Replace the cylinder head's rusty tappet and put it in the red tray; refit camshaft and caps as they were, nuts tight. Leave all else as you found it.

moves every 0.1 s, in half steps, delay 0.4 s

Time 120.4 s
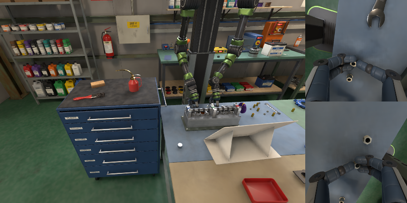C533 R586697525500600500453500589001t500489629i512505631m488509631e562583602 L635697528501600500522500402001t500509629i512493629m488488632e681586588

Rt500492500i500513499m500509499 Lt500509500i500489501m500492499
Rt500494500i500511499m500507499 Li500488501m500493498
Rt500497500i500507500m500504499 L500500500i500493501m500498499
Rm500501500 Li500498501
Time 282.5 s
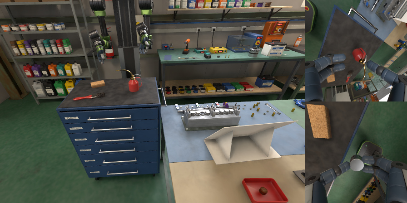C533 R386605578500600500444500583022t500480629i512520630m488519630e376585671 L484582558498590457546462420044t500531629i512470631m488470631e487586667

B502567499
Rt500505498i500495498m500496499 B503565499
B503563499
B502560499
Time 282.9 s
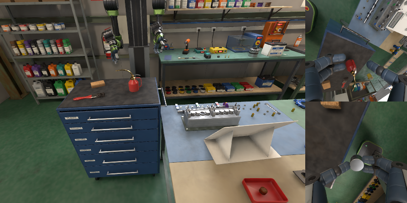C533 R417605579500600500444500583022t500480629i512520630m488519630e407585672 L514582558498590457546462419044t500531629i512470631m488470631e517586667

B502556499
B502553499
B502549499
B502546499
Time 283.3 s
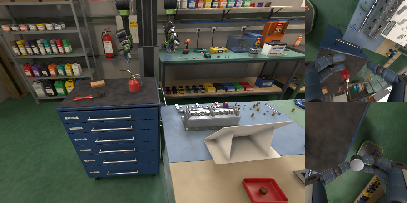C533 R443605579500600500445500583022t500480629i512520630m488519631e434585673 L540582559498590457545462419044t500531629i512470631m488470631e544586668

B502542500
B502538500
B501533500
B501528499
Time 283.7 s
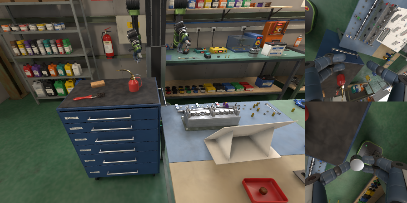C533 R466605580500600500445500583022t500480629i512520630m488519631e456585673 L563582559497590457545462419044t500531629i512470631m488470631e567586668

B501524499
B501519500
B500515500
B500509500
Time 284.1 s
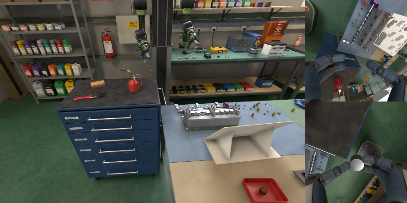C533 R482605580500600500445500583022t500480629i512520630m488519631e472585673 L579582559497590457545462419044t500531629i512470631m488470631e583586668

B500505500
B502505500
B505513500
B510525500
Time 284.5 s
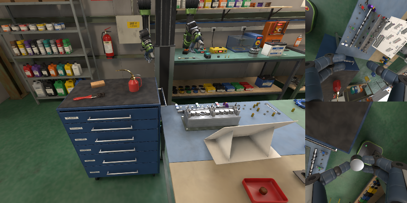C533 R490605580500600500445500584022t500480629i512520630m488519631e480585674 L587582559497590457545462419044t500531629i512470631m488470631e591586668

B514537500
B518547500
B521555500
B523560500
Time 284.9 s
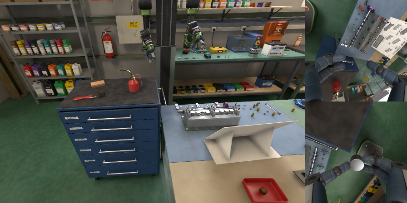C533 R492605580500600500445500584022t500480629i512520630m488519631e484585673 L589581559498590456545462419044t500531629i512470631m488470631e594586667

B523563500
B523563500
B523560500
B521555500
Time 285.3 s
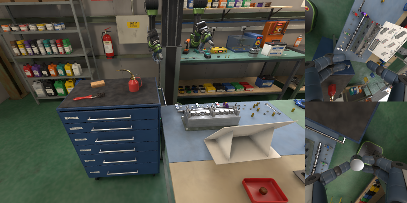C533 R511605574500600500445500584022t500480629i512520630m488519631e502585667 L608582552498590456545462419044t500531629i512470631m488470631e613586662

B518547500
B514538500
B510527501
B506516501
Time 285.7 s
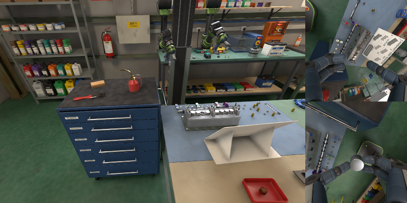C533 R538605565500600500445500584022t500480629i512520630m488519631e528585659 L635582544497590457545462419044t500531629i512470631m488470631e639586653

hold
hold
hold
hold
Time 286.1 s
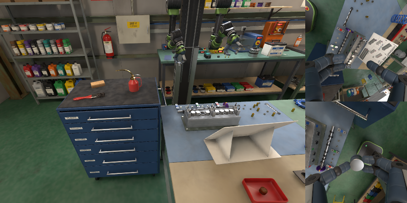C533 R555605559499600500445500584022t500480629i512520630m488519631e545585653 L652582538497590457545463419044t500531629i512470631m488470631e656586648

hold
hold
B503501500
B510503500
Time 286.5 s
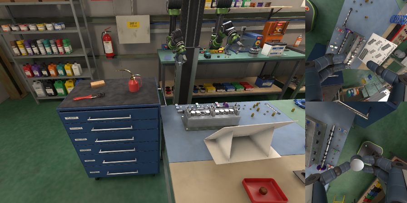C533 R555605559500600500445500584022t500480629i512520630m488519631e547585653 L652581538498590456545462419044t500531629i512470631m488470631e657586647

B521507500
B532511500
B542514500
B550516500
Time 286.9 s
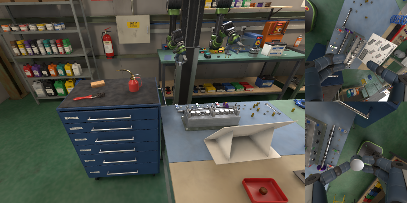C533 R556605559500600500445500583022t500480629i512520630m488519631e546585652 L653582538498590457545462419044t500531629i512470631m488470631e657586647

B556518500
B559519500
B559520500
B557519500
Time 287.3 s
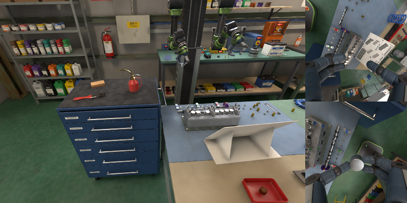C533 R559605549500600499445501583022t500480629i512520630m488519631e551585641 L656581528498590456545462419044t500531629i512470631m488470631e662586635

B553517500
B547515500
B538513500
B528509500
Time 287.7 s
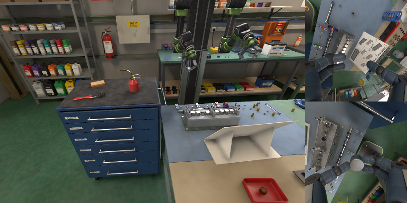C533 R569606523500600500445500583022t500480629i512520630m488519631e560585617 L666582502498590457545462419044t500531629i512470631m488470631e671586612

B516505500
hold
hold
hold
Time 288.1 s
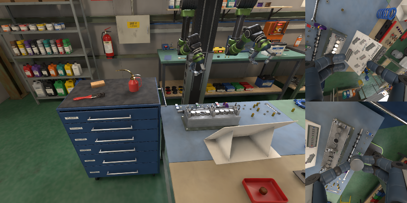C533 R577606504500600500445500583022t500480629i512520630m488519631e568585598 L674582483498590457545463419044t500531629i512470631m488470631e678586593

hold
hold
hold
hold
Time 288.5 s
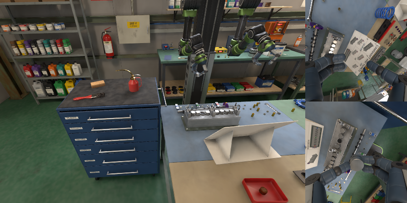C533 R578605501500600500445500583022t500480629i512520630m488519631e569585595 L675582480498590457545462419044t500531629i512470631m488470631e680586589

hold
hold
hold
hold
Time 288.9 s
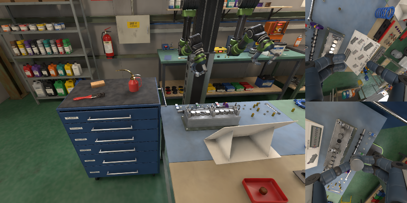C533 R578606501500600500445500583022t500480629i512520630m488519631e569585594 L675582480498590457545462419044t500531629i512470631m488470631e680586589

hold
R506512485500504500500
R512528465500508500500
R521554439503516499500
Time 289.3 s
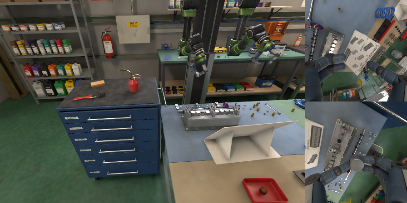C533 R578605501500600500445500583022t500480629i512520630m488519631e569585594 L675582480498590457545462419044t500531629i512470631m488470631e680586589

R530572419503520499500
R538588409500522500500
R540596408498520499500
R541606420497516501500
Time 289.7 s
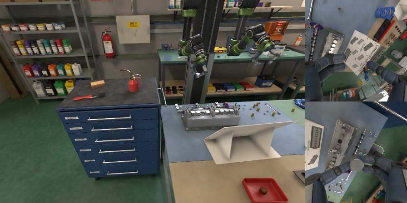C533 R579607498500600500447500584022t500480629i512520630m488519631e569585593 L675582479498590457545462419044t500531629i512470631m488470631e680586589

R537612431497512501500
R531622451496508500500
R520626467
R510612485
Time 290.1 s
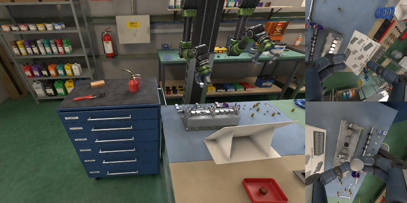C533 R585622483500600502457498590022t500480629i512520630m488519631e569586582 L675582479498590457545462419044t500531629i512470631m488470631e680586589

R504586497
R501548503
R500522504
hold
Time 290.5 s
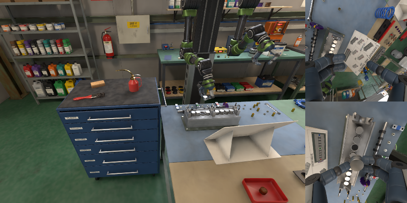C533 R590642473500600501462499593022t500480629i512520630m488519631e570586574 L675582479498590457545462419044t500531629i512470631m488470631e680586589

hold
hold
R499506502499500502500
R499518502
